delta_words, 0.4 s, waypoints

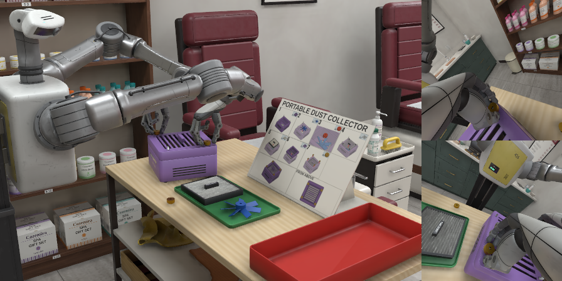R -17 535 1660, 1 100 -1, -98 1 -22, 29, tips 15 28 134, 26 74 135, 6 74 135, -11 43 71. L -207 536 1789, 0 100 1, 100 0 -3, 17, tips 16 -34 134, 26 -66 135, 7 -68 135, -11 -46 60. Base. Camera 669, 0 31 95, 100 1 0

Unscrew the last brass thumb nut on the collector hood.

R down 1 near 1 tipaway 1 cw 46 close 24t501507500i500492500m500492500r500500500 L near 1 ccw 45 close 15t500488496i499506498m499508498r500500500 B500500500
